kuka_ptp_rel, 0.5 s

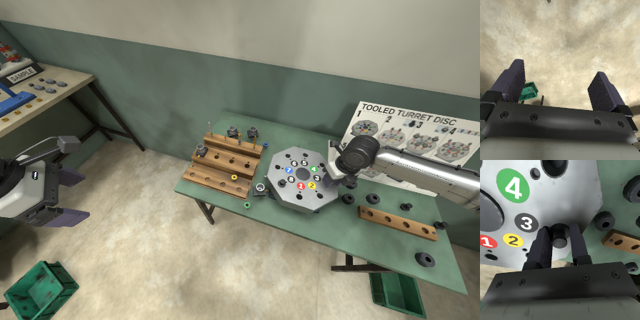R joints 94 59 -107 104 89 -77 35, 501 -338 99, -1 -1 -100, 18 -98 0, 28. L joints 93 83 -70 129 107 -95 -8, 361 358 296, 11 -18 -98, -84 -54 0, 94. Torso joints 295. Base. Head 0 55. Camera 232 0 627, 57 0 -82, 0 -100 0

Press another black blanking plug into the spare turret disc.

R: PTP_REL {A1 2.37, A2 3.15, A3 1.68, A4 0.94, A5 1.44, A6 -2.61, A7 -2.45}
R: GRIP(27.2)
L: PTP_REL {A1 -0.07, A2 -0.06, A3 -0.05, A4 0.10, A5 -0.06, A6 0.15, A7 0.12}
